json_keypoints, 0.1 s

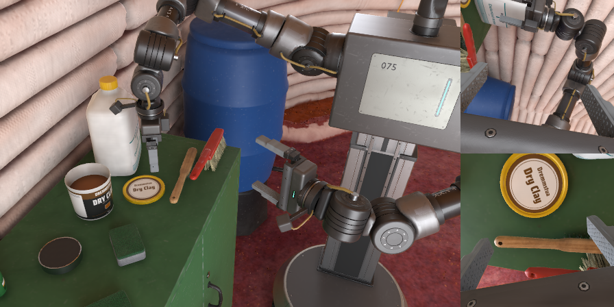R 382 -587 126, 1 0 -100, -87 -49 -1, 110. L 472 -276 245, -42 -91 0, 0 0 100, 110. Camera 1143 -115 768, -77 -26 -59, -34 94 3
{"right": {"points": [380.7, -587.0, 245.7, 438.6, -555.1, 126.4, 325.1, -618.5, 125.1]}, "left": {"points": [522.0, -166.8, 244.7, 471.6, -275.6, 309.6, 471.5, -275.7, 179.9]}}

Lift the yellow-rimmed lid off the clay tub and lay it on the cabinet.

{"right": {"points": [381.7, -587.9, 250.5, 439.1, -555.9, 130.9, 325.6, -619.3, 130.1]}, "left": {"points": [522.3, -167.2, 244.9, 471.9, -276.1, 309.7, 471.9, -276.1, 180.1]}}
